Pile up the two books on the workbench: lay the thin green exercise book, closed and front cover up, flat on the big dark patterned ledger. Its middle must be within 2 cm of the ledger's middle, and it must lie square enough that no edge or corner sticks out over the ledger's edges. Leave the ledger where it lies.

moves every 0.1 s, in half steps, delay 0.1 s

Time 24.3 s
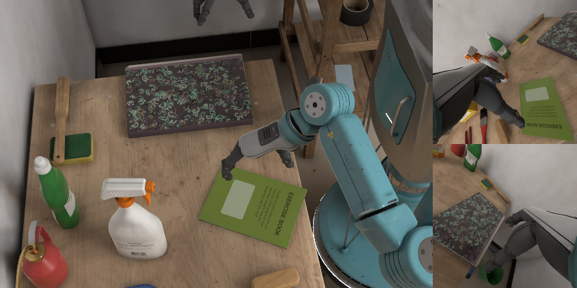C556 R495733496500600500401500490096t515488623i521606624m504606625e540712564 L509732392500600500599500510096t515512623i521394624m504394625e566708333

hold
R503500521 L490526502499510497500
R508500557 L476564504497524492500
R512500583 L466590506494534488500
R513500590 L463598507494536490500
R512500587 L461600508494536490500
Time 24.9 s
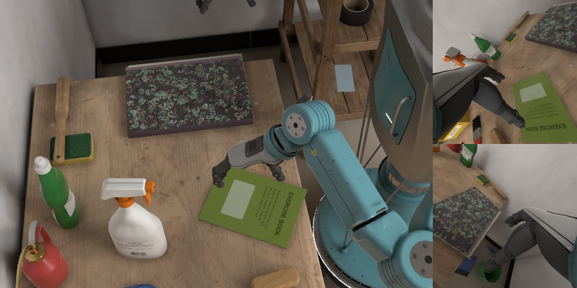C556 R496733508500600500401500490096t515488623i521606624m504606625e547711571 L504745393506600497600494493096t515512623i521394624m504394625e566713334

R512500587 L456598508494536488500
R511500589 L452588508495534491500
R513500590 L449576509496530494500e473522529
R514500588 L461550508497520496500
R512500587 L480522504
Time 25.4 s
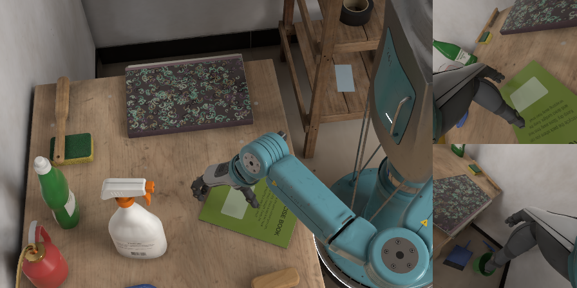C556 R499733529500600500401500489096t515488623i521606624m504606625e568708585 L493767395512599490593485467096t515512623i521394624m504394625e561722339

R509500566
R505500531
R501500507 L501500498500500500500
hold
hold
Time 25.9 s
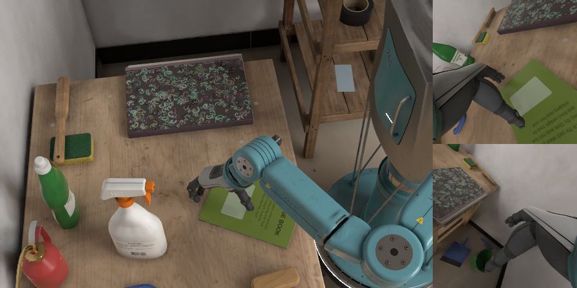C556 R501733542500600500401500489096t515488623i521606624m504606625e580704589 L491769395512599489592484463096t515512623i521394624m504394625e559723341

L500500500
L500504500
L500506500
L500508500
L500508500
L500508500
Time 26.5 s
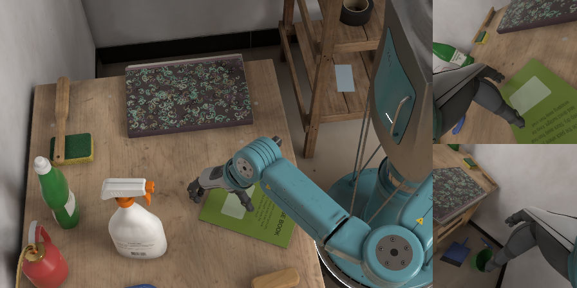C556 R501733542500600500401500490096t515488623i521606624m504606625e580704588 L491770395512599489592484463096t515512623i521394624m504394625e560723341

L500508500
L500508500
L500510500
L500512500
L500512500
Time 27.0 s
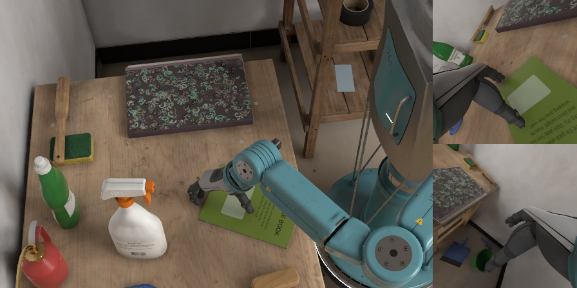C556 R501733542500600500401500490096t515488623i521606624m504606625e580704588 L491773395512599489592484463096t515512623i521394624m504394625e560724341

L500500500
hold
hold
hold
hold
hold
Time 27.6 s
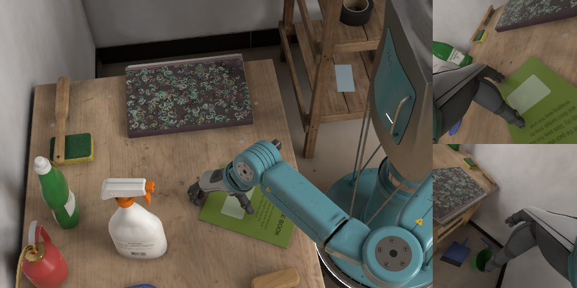C556 R501733542500600500401500490096t515488623i521606624m504606625e580704588 L491773395512599489592485463096t515512623i521394624m504394625e560724341

L514500498
L532500497
L552500493
L566500491
L573500490
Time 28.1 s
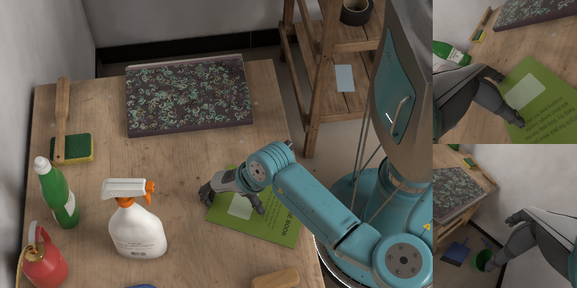C556 R501733542500600500401500490096t515488623i521606624m504606625e580704588 L498773394512599489592485463096t515512623i521394624m504393625e563725338

L570500491
L556500493
L542500495
L523492498
L510484498
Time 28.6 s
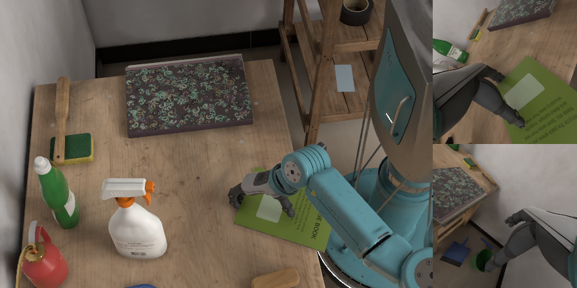C556 R501733542500600500401500490096t515488623i521606624m504606625e580704588 L513773392512599489592485463096t515512623i521394624m504393625e574724331

L500486500
hold
hold
L500500500
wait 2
Le502524505
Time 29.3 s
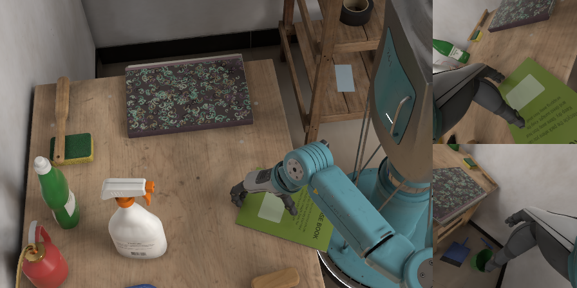C556 R501733542500600500401500490096t515488623i521606624m504606625e580704588 L513771392512599489592484463096t515512623i521394624m504393625e574723330

Le506544512
Le506554516
Le505552518
Le505554522
Le505556527
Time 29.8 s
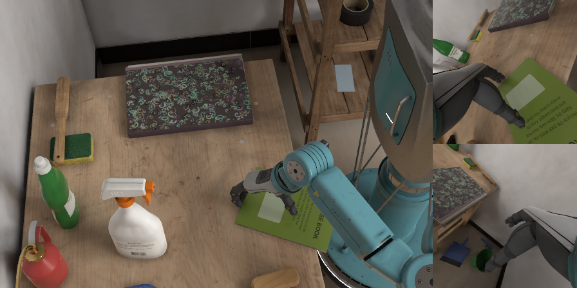C556 R501733542500600500401500490096t515488623i521606624m504606625e580704588 L513771392512599489592484463096t515512623i521394624m504393625e575733333

L500500500e503558530
Le503558535
Li500501500m500501500e504558539
L501486498505502509500t500494501i500506501m500506500e513540524
L503462495513504519500t500489501i500511501m500512500e529514494
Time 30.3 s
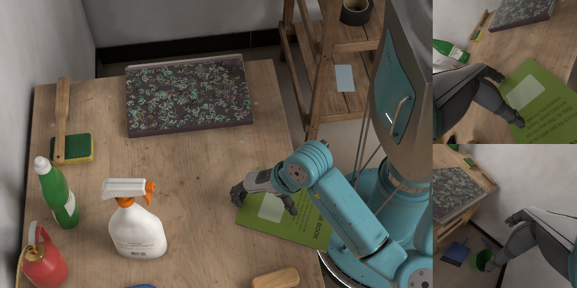C556 R501733542500600500401500490096t515488623i521606624m504606625e580704588 L513771392512599489592485463096t515512623i521395624m504394625e577747341

L510454487518506528500t500489501i500514501m500512500
L521464483519506531500t500487500i500512500m500512500
L531478481519506531500t500488500i500511500m500512500
L534484479519506531500t500488500i500511500m500512500
L536490475519506531500t500488500i500512500m500512500
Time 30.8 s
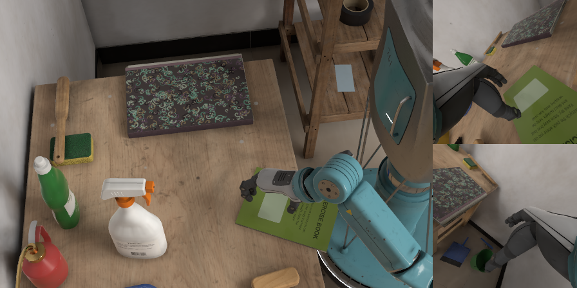C556 R501733542500600500401500490096t515488623i521606624m504606625e580704588 L515763390492600502591508459071t515497624i521412625m504409625e592748335

L535494472519506531500t500489500i500512500m500512500
L538498471519508531500t500490500i500512500m500512500e626496504
L545502466519508529500t500491500i500505500m500505500e630512528
L556504465521506530500t500497500i500504500m500505500e636512544
L568508468519504531500t500497500
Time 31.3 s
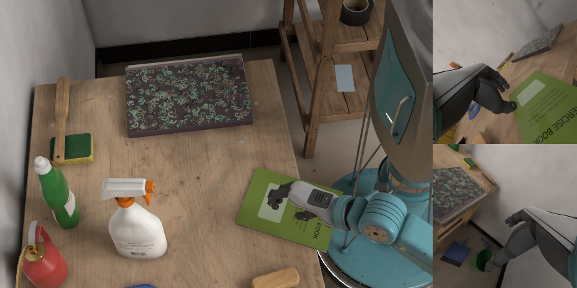C556 R501733542500600500401500490096t515488623i521606624m504606625e580704588 L525760383463590522580543458034t515478625i521430626m504429625e625745332

L574510475517504530500t500497499i500504499m500502499
L573510481517504530500t501488497i500509498m500504499e607532601
L569512486519506531500t500497500i500502500m500501500
L566514491520508532500t500493499i500504499m500503500
L555522495520508532500t499505502i500495501m500499501
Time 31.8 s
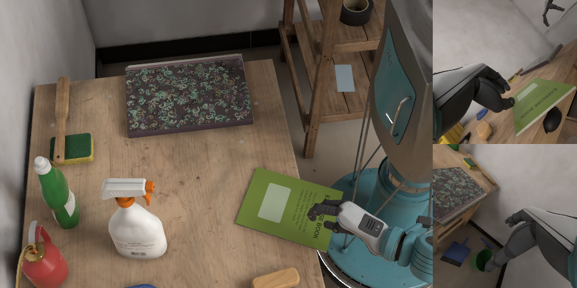C556 R501733542500600500401500490096t515488623i521606624m504606625e580704588 L542761377442572537563569464019t516470623i521437624m504433625e654751355

L543532498519508531500t499504501
L528544502519508531500
L515554505520510532500t500502500m500499500
L498558510519510531500
L477558516517508530500
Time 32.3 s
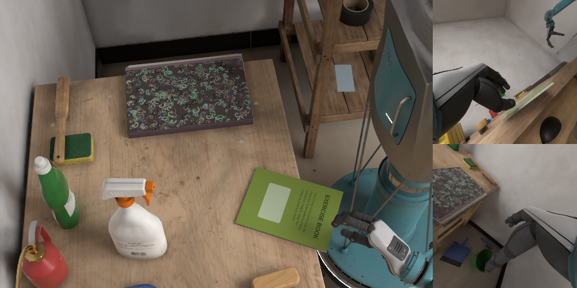C556 R501733542500600500401500490096t515488623i521606624m504606625e580704588 L552769377427545551538589476026t515474624i521433625m504432626e654765380

L462544524514506522500
L454524527508504511500e455526507
L464508521e474512499
Le490502498
hold
